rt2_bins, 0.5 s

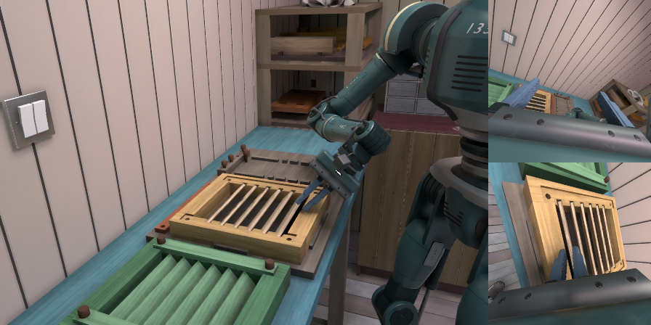R 411 -52 86, 69 -11 -71, 61 -45 66, 12. L 284 101 574, 59 -78 -18, -71 -62 35, 110. Base. Camera 713 720 529, -19 -90 -38, -97 22 -4

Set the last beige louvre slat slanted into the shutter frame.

0 116 130 148 132 129 117 226 128 128 128 128 128 128 0 128 128 128
